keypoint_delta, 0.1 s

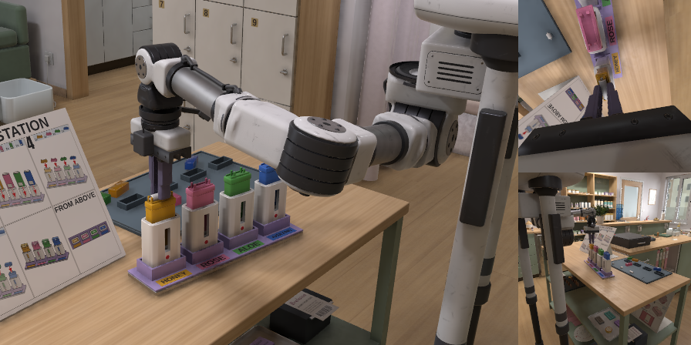R -147 529 1148, 0 100 0, 68 0 -73, 11. Base. Camera 702, 2 39 92, 100 -5 0

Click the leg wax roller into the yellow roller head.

R500500500490500511511500489 B500500500
